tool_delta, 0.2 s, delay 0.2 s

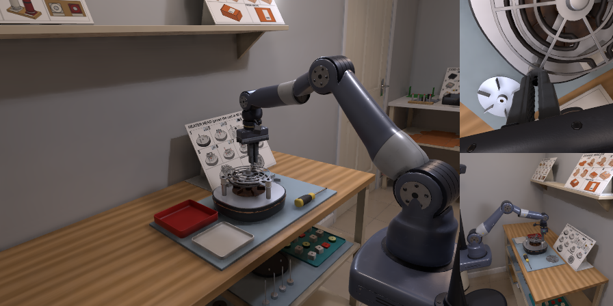R 66 413 1158, 0 100 0, -90 0 -43, 8. Base. Camera 571, -2 31 95, 100 5 0

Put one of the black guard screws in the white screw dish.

R514519475500500519492 B500500500
